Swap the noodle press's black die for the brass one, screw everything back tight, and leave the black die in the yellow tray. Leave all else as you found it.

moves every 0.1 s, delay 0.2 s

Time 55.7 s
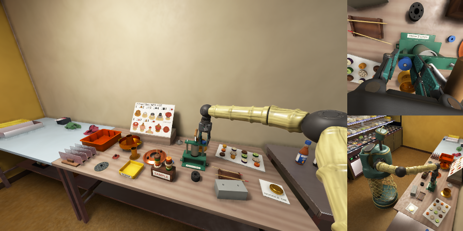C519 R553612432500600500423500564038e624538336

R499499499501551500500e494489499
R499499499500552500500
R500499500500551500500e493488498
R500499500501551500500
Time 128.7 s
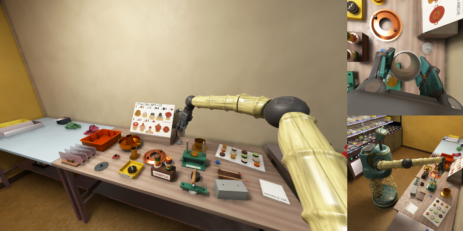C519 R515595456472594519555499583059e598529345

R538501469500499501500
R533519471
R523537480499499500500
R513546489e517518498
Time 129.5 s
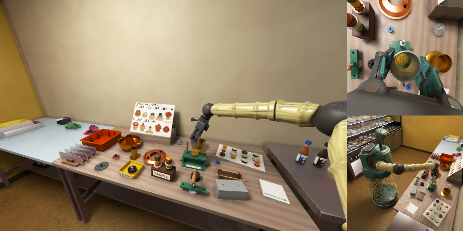C519 R538609436471594518553500585059e626531331

R499511499e500505502
hold
R500497499
hold
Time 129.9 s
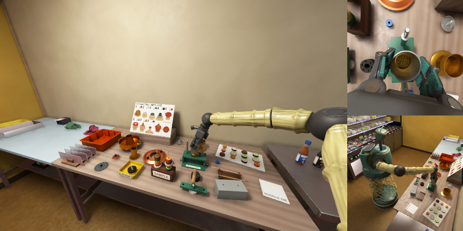C519 R538621436471594517553501585059e626536333

hold
R499500500
R499502499
R500503499
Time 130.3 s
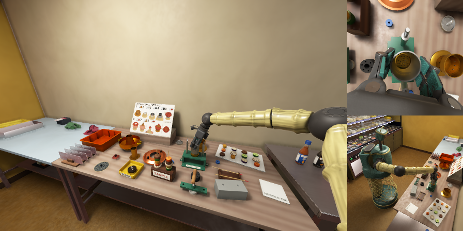C519 R538621436471594518553501585059e626536333

R500503499
R500503499
R499503500
R499501500
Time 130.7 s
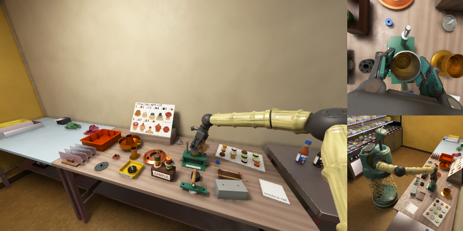C519 R538624436471594517553501585059e626537333

hold
hold
hold
R500499499
R500500499
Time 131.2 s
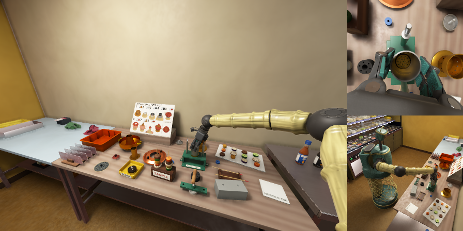C519 R538625436471594518553500585059e626537334

R500498499
hold
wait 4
R499498500500500500514
R499499500
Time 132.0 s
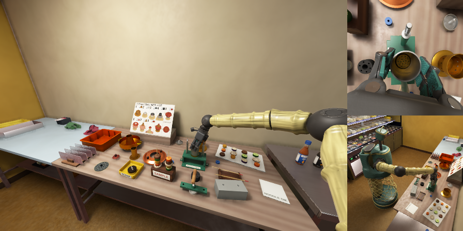C519 R538625436471594518553500585059e626537334

hold
hold
hold
hold
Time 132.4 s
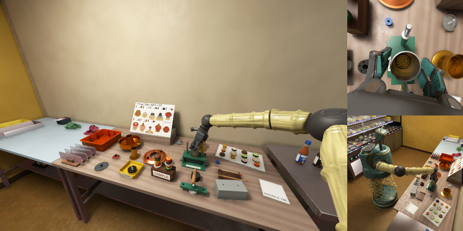C519 R538624436471594518553500585073e626537334

R500498499
R502490497
R506480495
R509467493
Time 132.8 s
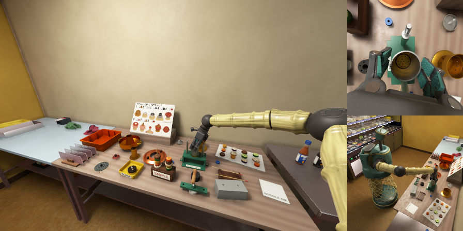C519 R539624436471594517553501585073e626537334

R511459491e511487484
R511455486e513486481
R510457480500502499466e514483477
R505464471499508499500
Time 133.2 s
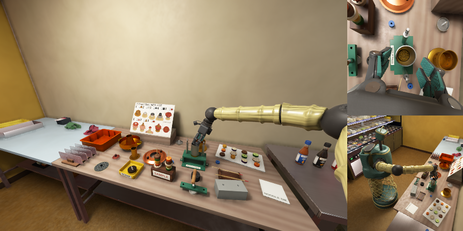C519 R544606432471594518553500585073e631530326

R499473462497515498500
R493489456497521498500
R487504454497524498500e499473478
R483515455497525498500e491474485
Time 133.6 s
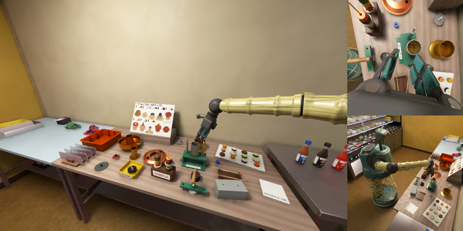C519 R545595419476595521566501575039e635522317

R482521458498526498500e483470489
R482523459499527498500e476468491
R481523458500528499500e470466493
R482524460501528499500e464466494
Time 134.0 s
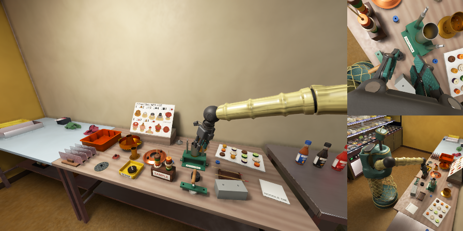C519 R537603397490596526592500539039e629506307

R482525460501527500500e458466496
R482524462502526500500e454468498
R484523466503525500500e452471500
R489520475503521501500e457479502
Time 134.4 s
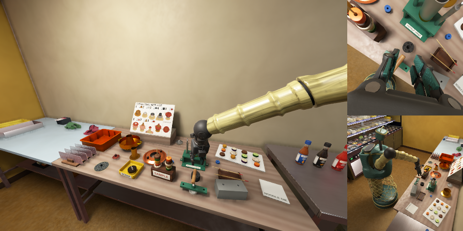C519 R529614379502595530600498498039e610491305

R494514486503517501500e467486503
R497508493502511500500e479493503
R498505496500505500500e490498502
R499502499500502500500e497500501
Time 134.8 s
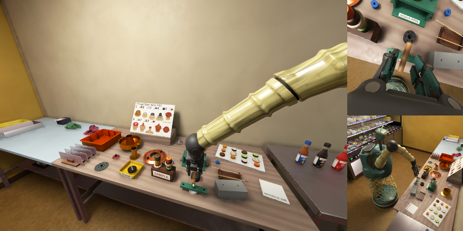C519 R526621371510594533596499472039e595484307

R500500500
hold
hold
hold
R501508503
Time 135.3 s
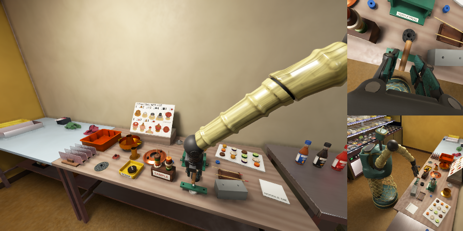C519 R526622371511594533596499471039e594483307

R502516506
R502521507
R502521507
R502517506
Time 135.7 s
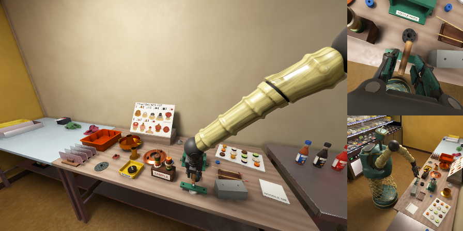C519 R527627373511594533596499471039e593485309

R501512504e499507510
R500505502
hold
hold
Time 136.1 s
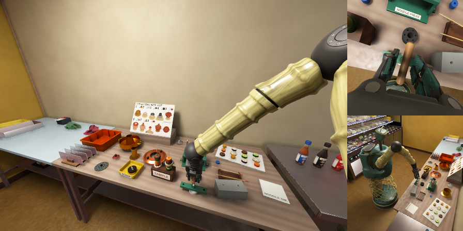C519 R527633375511594533596499471039e590488315

R500500500500500500471
R500500500
hold
hold
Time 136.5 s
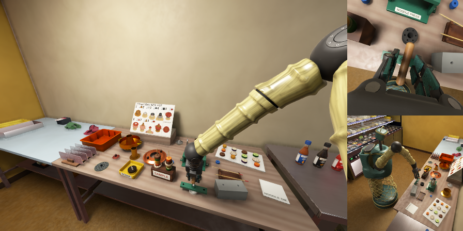C519 R528634375511594533596499471033e590488315

hold
hold
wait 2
R499488500
R500474501
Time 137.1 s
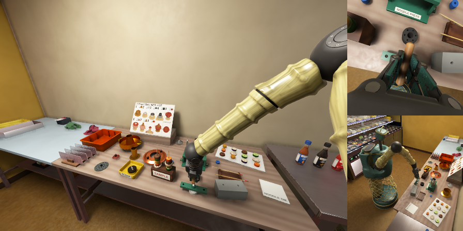C519 R527634375511594533596499471018e590488315

R501461504e519491478
R501453509e523493477
R503452517e522495480
R504454524e518498486
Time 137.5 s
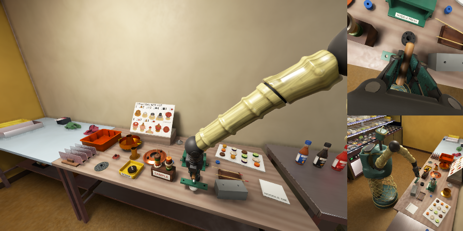C519 R528624376511594533596499471018e594485310

R505458531
R506464536
R507469541e507508506
R507473544501499500500
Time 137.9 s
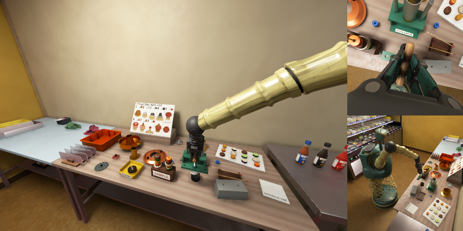C519 R529604386510594532596499471018e602485303

R508477546
R508479546e498511516
R507480546e497513519
R508482547e494512520
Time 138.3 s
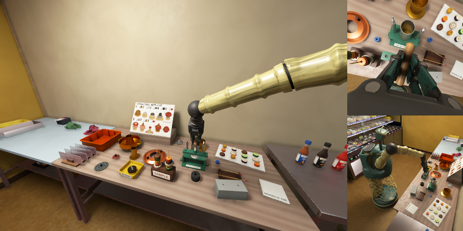C519 R533592406510594532596500472018e604488307

R509485547e492513521
R507490543
R505500530501499500500
R502508517
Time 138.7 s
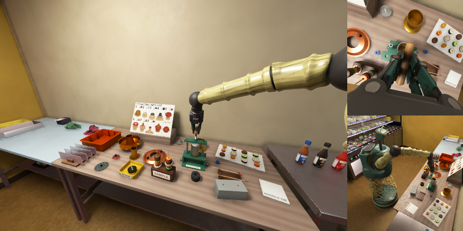C519 R536584427510594532596500472018e602495317

R501507506
hold
R499499499
hold
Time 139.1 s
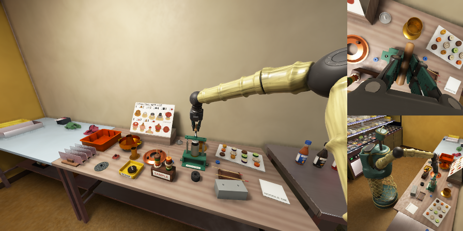C519 R538586436509594533596500473018e599498322

hold
hold
R500500499
R500501498
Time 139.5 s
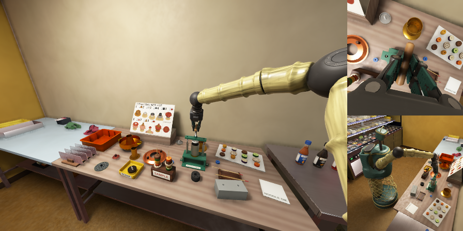C519 R538587436509594533596500473018e599498322

R500505499
R499507499
R499505499
hold
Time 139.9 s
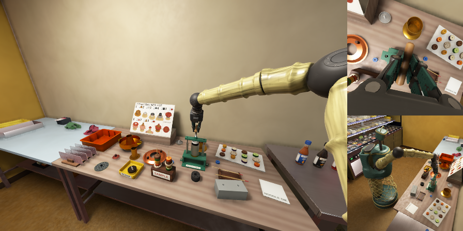C519 R538589436509594533596500473018e599498322

hold
R500501500
R500505500
R500507500e501504503
R499506499e502504503
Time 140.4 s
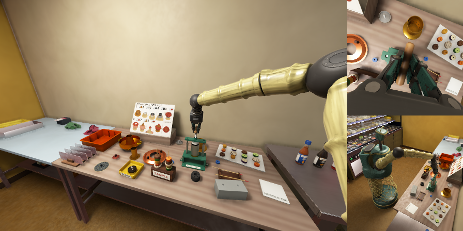C519 R538590436509594533596500473018e599499323

R499506499
R499506499
R500507500
R500506500
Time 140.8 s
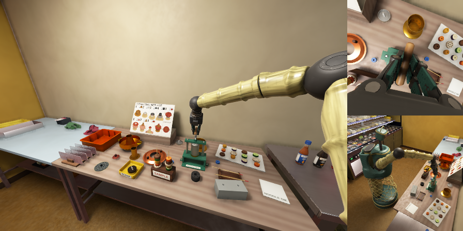C519 R538594436509594533596500473018e599500324

R500503499
hold
hold
hold
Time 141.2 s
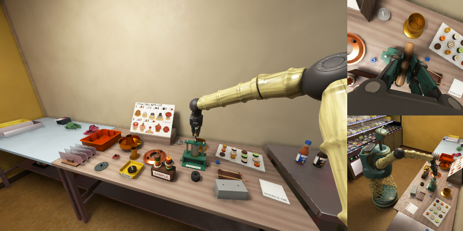C519 R538596436509594533596500473018e599501324

R499500500499500500521
hold
hold
R500500500
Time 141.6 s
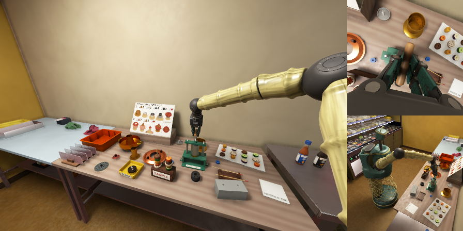C519 R538596436509594533596500473024e599501325

hold
hold
R499490496
R498479492
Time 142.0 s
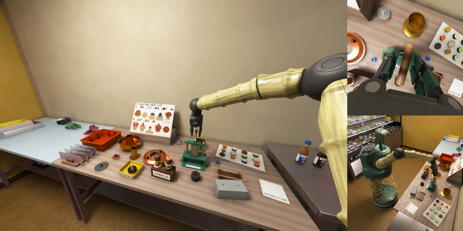C519 R538596436509594532596500473039e599501325

R500466488e506488485
R505459487500499500503e511488481
R516460488499495498503e518492480
R528465491497491497500e525499483
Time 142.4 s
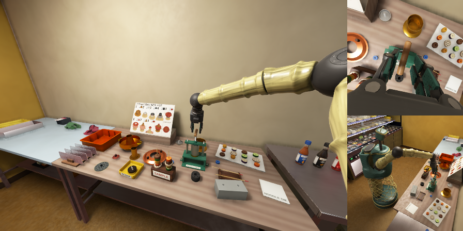C519 R539586433509594533596500473039e601498321

R539477497495486496500e530507488
R546490502494483495500e531514493
R548501506494481495500e531519497
R547509507494480495500e529522500
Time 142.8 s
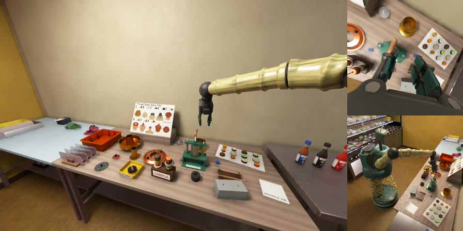C519 R552572430509595530599494490042e611497313

R545517507494479495500e526524503
R541525507494477495500e523525505
R533535505494476495500e520526507
R525542504494476496500e516526509
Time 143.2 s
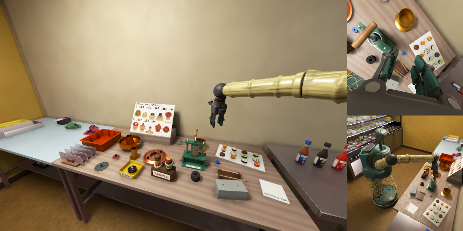C519 R573578433507597524597488523042e624506313

R516545503494476496500e512526511
R509547501494476496500e509526513
R504549500494476497500e507525513
R501550500494475498500e504525514
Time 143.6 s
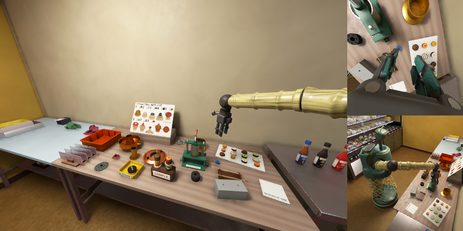C519 R583597435505598517581486558042e631518317

R500550499495476498500e503525514
R499550499495477499500e503525513
R499549499495477499500e502526514
R500549500496477499500
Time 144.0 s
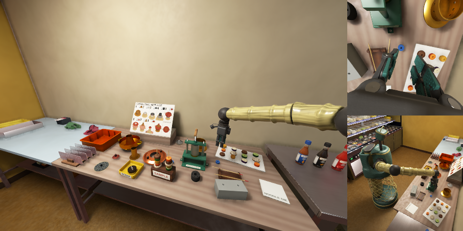C519 R584619434503600509553490584042e634530323

R500548500496479500500
R499544499496481501500
R499533499497483501500e500521509
R500521499498485500500e501516506
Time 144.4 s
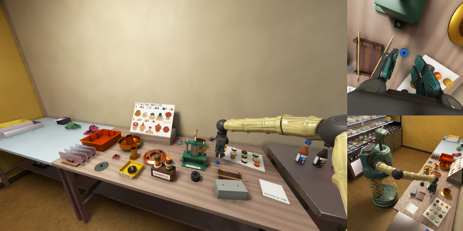C519 R584641434501600503522497598042e633541330

R500511499499490500500
R499504500499496500500
R499501500
R499500500500500500500
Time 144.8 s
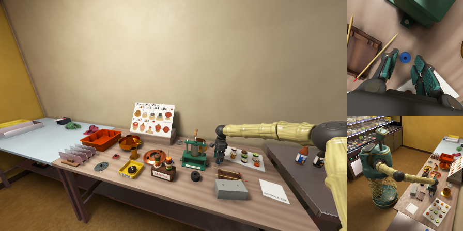C519 R584650434500600500503500600042e633548333

R500499499
hold
hold
hold
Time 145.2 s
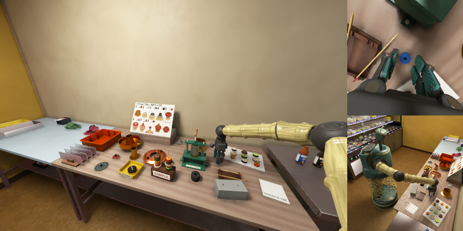C519 R584650434500600500503500600042e633548333

R500508500500498500500
R500517500500497500500
R500518500
R499514500
R499507499
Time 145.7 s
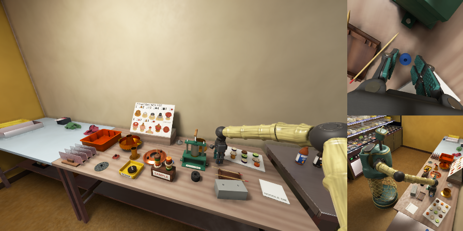C519 R584655434500600500500500600042e632550334

hold
hold
R500499500500500500477
hold
